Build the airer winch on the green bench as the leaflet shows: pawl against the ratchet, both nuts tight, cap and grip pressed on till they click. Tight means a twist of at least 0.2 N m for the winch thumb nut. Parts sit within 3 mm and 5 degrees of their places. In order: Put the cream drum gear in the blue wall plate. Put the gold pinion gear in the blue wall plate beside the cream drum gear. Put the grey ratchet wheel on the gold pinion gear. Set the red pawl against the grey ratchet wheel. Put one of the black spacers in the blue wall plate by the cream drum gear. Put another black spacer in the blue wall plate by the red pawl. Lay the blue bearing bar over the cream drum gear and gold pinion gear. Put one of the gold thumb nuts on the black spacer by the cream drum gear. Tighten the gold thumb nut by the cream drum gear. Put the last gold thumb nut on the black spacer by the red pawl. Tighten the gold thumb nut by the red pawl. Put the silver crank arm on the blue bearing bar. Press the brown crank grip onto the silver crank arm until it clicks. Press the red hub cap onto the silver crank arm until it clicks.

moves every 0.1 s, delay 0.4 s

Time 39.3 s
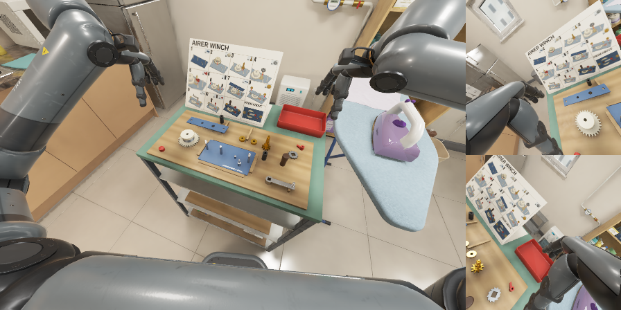C553 R568565351500600501508499600096t517487622i529606624m506607625r482607621e623529255 L436563361500600499493499400096t517513622i529394623m506393625r482393621e384567282

hold
R500498500 L500498500
R500492500e500492500 L500492500e500492500
R500484500e500484500 L500485500e500484499
R500478500e500478500 L500478499e500478500
R500474499e500478500 L500474499e500477502
R500474499e500479500 L500474500e501477502
R500477500e500479500 L500476500e500478501
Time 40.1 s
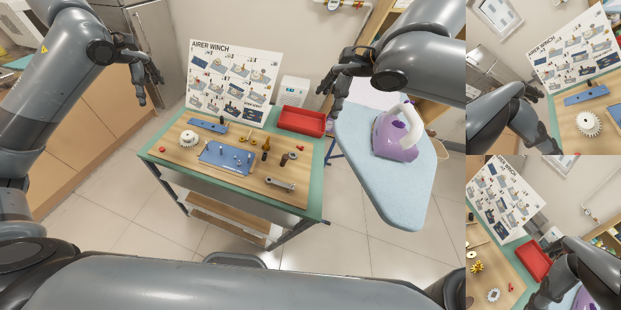C553 R568565351500600501508499600096t517487622i529606624m506607625r482607621e623530255 L436563361500600499493499400096t517513622i529394623m506393625r482393621e384568282

R500481500e500480500 L500480500e500480500
R500481500e500480500 L500481500e500481499
R500479500e500479500 L500479500e500479500
R500480500e500479500 L500479500e500479500
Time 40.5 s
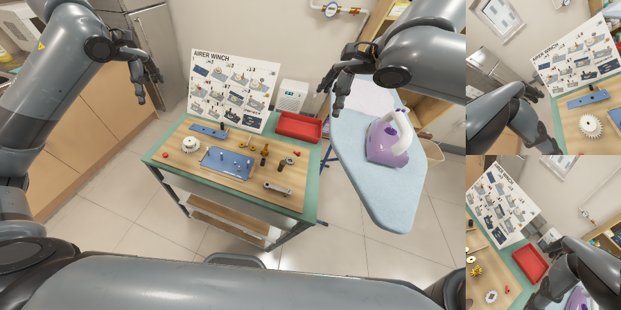C552 R568563351500600501508499600096t517487622i529606623m506607625r482607621e623529255 L436562361500600499493499400096t517513622i529394623m506393625r482393621e384566282

R500480500e500480500 L500480500e500480500
R500481500e500480500 L500481500e500481499
R500484500e500480500 L500484500e499482498
R500490500e500485499 L500490500e499487497
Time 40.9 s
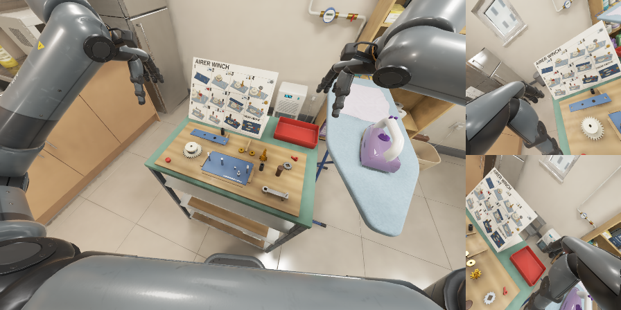C552 R568563351500600501508499600096t517487622i529606623m506607625r482607621e623530255 L436561361500600500493499400096t517513622i529394623m506393625r482393621e384567282

hold
hold
R500500500
hold
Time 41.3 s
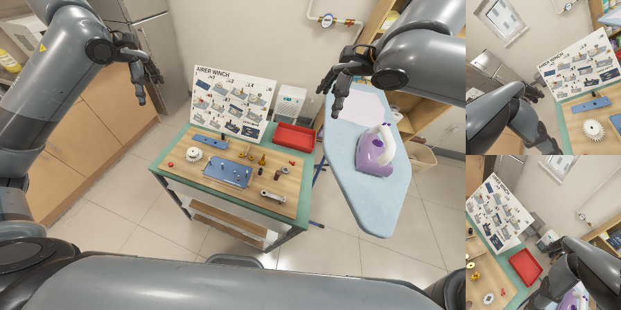C552 R568565351500600501508499600096t517487622i529606623m506607625r482607621e623530255 L436563361500600499493499400096t517513622i529394623m506393625r482393621e384567282

hold
L500500499
Lr501507501
Lr503532498
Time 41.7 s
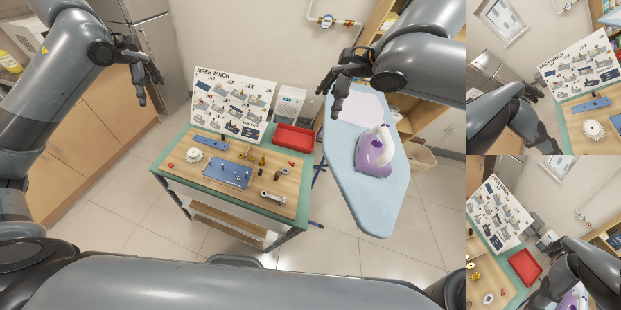C553 R568565351500600501508499600096t517487622i529606623m506607625r482607621e623529255 L436563361500600499493499400096t517513622i529394623m506393625r482393621e384567282

Lr505561475
Lr504556450
Lr502532453
hold
Lr500502492
